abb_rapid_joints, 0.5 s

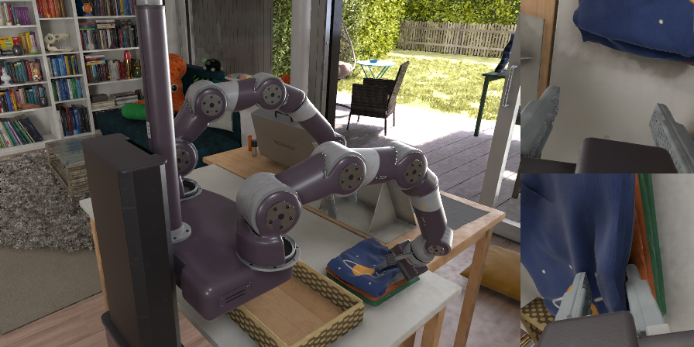R joints 16 71 12 69 52 48 -53, 524 -183 866, 5 60 -80, -7 -80 -60, 36. L joints -18 35 38 62 0 31 -70, 558 29 991, 22 -7 -97, -97 -6 -22, 93. Torso joints 814. Base. Camera -412 -752 1602, 58 72 -38, 78 -63 0
T_ROB_R: MoveAbsJ [15.7,71.2,12.3,69.1,51.8,48.4,-53.1], vmax, fine, tool0;
T_ROB_R: g_MoveTo 36.5;
T_ROB_L: MoveAbsJ [-17.7,35.4,37.9,62.3,0.3,30.9,-69.7], vmax, fine, tool0;
T_ROB_L: g_MoveTo 92.6;
Set_torso [813.8];
Set_base [0.0,0.0,0.0];

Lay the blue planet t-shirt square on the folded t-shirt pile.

T_ROB_R: MoveAbsJ [19.3,69.6,13.2,70.5,52.8,46.2,-52.7], vmax, fine, tool0;
T_ROB_R: g_MoveTo 40.6;
